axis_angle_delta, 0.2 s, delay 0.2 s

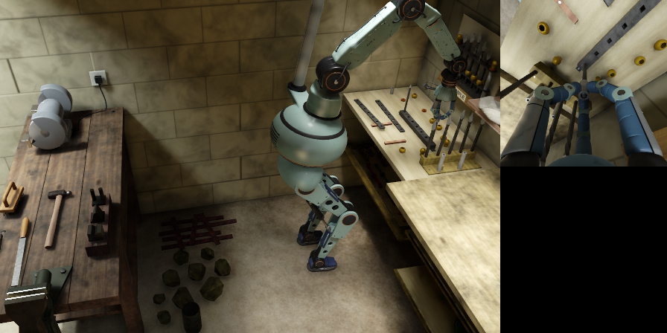R 460 -67 870, -2 -1 -100, 97 25 -3, 11, tips 0 -13 146, 12 7 146, -12 7 146. Base. Camera -709 -1613 1963, 16 77 -62, 98 -20 0

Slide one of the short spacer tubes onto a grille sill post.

position: 0.0 0.2 -2.7; rotation: -0.97 0.24 0.04 13.3; gripper: 0.0; thumb: 0.0 0.8 -0.4; index: -1.0 -0.4 -0.5; middle: 1.2 -0.7 -0.7
